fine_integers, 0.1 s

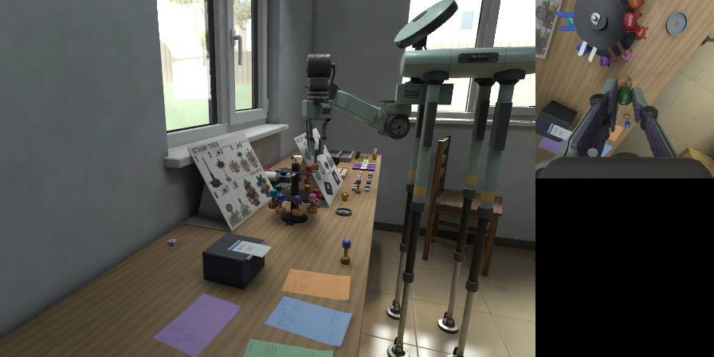R 460 538 266, 0 0 -100, -87 -49 0, 19. Base. Camera 272 1553 436, 31 -92 -25, -95 -32 0
46019,53772,26620,-27084,15885,88,1855,0,0,0

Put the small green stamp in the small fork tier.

48587,51993,28020,-27093,15903,51,6,-2,13,0
